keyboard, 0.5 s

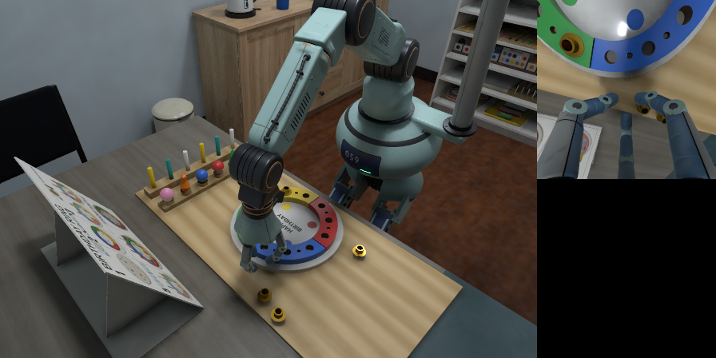R -23 665 545, 0 100 1, 51 1 -86, 28, tips 0 -22 147, 19 11 147, -19 11 146. Base. Camera 744, 0 63 78, 100 0 0

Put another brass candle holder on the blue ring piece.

> d12 f24 s46
